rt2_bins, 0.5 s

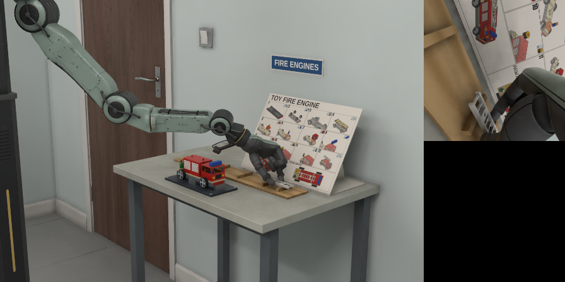R 600 -597 34, 2 -61 -79, 100 0 3, 12, tips 20 34 149, 21 77 151, 8 52 90, -14 48 79. Base. Camera -820 -1955 648, 63 74 -24, 76 -65 0

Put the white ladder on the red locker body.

0 128 128 127 128 128 128 255 129 137 125 130 119 125 128 127 125 128 128 125 128 128 128
